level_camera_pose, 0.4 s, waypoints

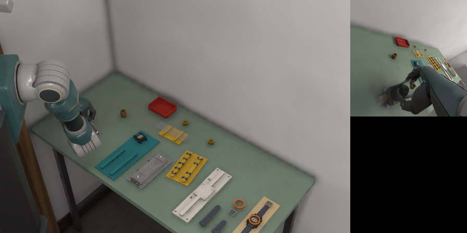R -406 1338 1454, -1 100 3, 100 1 8, 48, tips 13 15 124, 24 78 125, 5 77 125, -10 43 56, -22 42 51. Base. Camera 2241, -1 68 74, 100 2 0
R398835614499600503600501508048t500500500i500500500m500500500r500500500l500500500 B500500500

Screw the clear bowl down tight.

R399834614499600501594501535054t501497500i500502500m501504500r500498505l500498504
